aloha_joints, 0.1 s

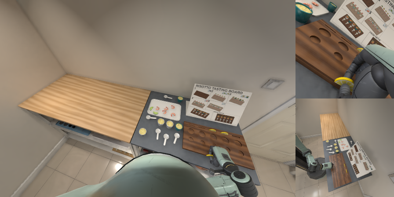R joints 67 5 112 39 -94 -54, 384 -348 25, 12 0 -99, 99 -3 12, 0, tips 22 43 128, 25 66 130, 8 53 80, -14 51 71. Torso joints 687. Base. Camera 107 21 787, 66 18 -73, 26 -96 0
[1.173, 0.085, 1.948, 0.688, -1.634, -0.950, 0.00, 0.022, 0.043, 0.128, 0.025, 0.066, 0.130, 0.008, 0.053, 0.080, -0.014, 0.051, 0.071, 0.687, 0.000, 0.000, 0.000]

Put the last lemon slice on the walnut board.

[1.174, 0.086, 1.949, 0.690, -1.635, -0.949, 0.00, 0.022, 0.045, 0.128, 0.025, 0.064, 0.130, 0.008, 0.053, 0.081, -0.014, 0.050, 0.072, 0.687, 0.000, 0.000, 0.000]
